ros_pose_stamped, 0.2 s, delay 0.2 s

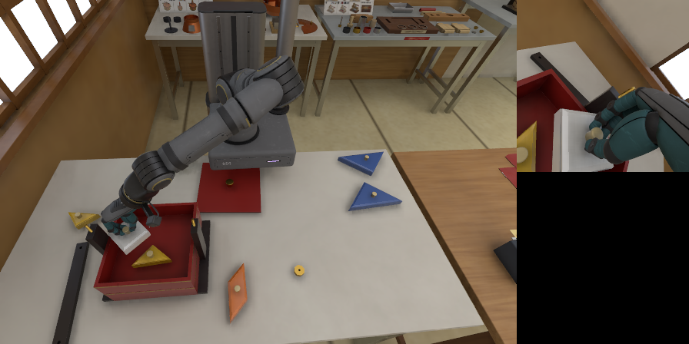R 426 -288 175, 0 -3 -100, 8 -100 3, 7, tips 13 29 104, 20 50 105, 6 47 105. Base. Camera 747 -20 754, -63 9 -77, 10 99 4
pose: {position: {x: 0.4261, y: -0.2875, z: 0.1746}, orientation: {x: 0.999, y: 0.042, z: -0.001, w: 0.016}}
gripper: {position: 0.0065}
thumb: {thumb_x: 0.0130, thumb_y: 0.0291, thumb_z: 0.1044}
index: {index_x: 0.0204, index_y: 0.0497, index_z: 0.1053}
middle: {middle_x: 0.0057, middle_y: 0.0467, middle_z: 0.1048}
base: {forward: 0.0000, left: 0.0000, turn_left: 0.000}

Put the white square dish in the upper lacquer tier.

pose: {position: {x: 0.4319, y: -0.2877, z: 0.1730}, orientation: {x: 0.999, y: 0.052, z: 0.002, w: 0.016}}
gripper: {position: 0.0000}
thumb: {thumb_x: 0.0150, thumb_y: 0.0371, thumb_z: 0.1014}
index: {index_x: 0.0193, index_y: 0.0446, index_z: 0.1036}
middle: {middle_x: 0.0047, middle_y: 0.0447, middle_z: 0.1038}
base: {forward: 0.0002, left: 0.0001, turn_left: 0.000}
